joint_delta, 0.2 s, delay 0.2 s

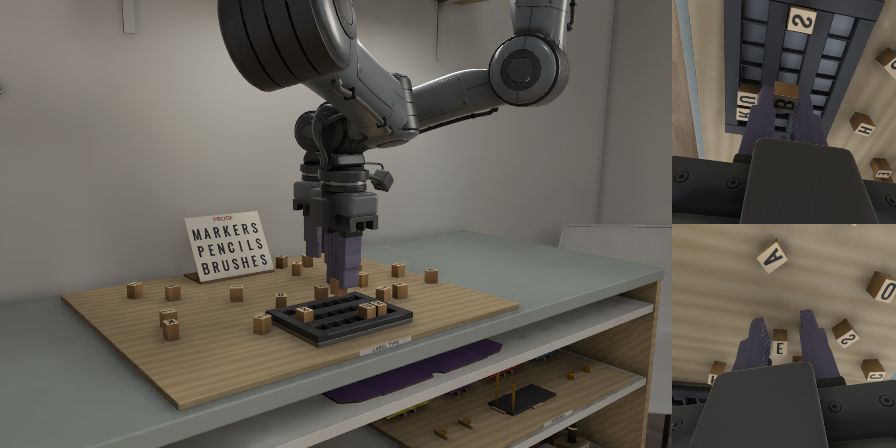R joints -2 2 -21 83 -6 -81 8, 383 -112 66, 0 0 -100, 33 -94 0, 29. L joints -18 1 -56 93 63 -74 83, 174 -1 76, 0 1 -100, 100 0 0, 19. Torso joints 760. Base. Camera -478 503 296, 79 -59 -17, -60 -80 0

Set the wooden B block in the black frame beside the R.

R608483492364394537375500 L493430451419526545529490 B500500500
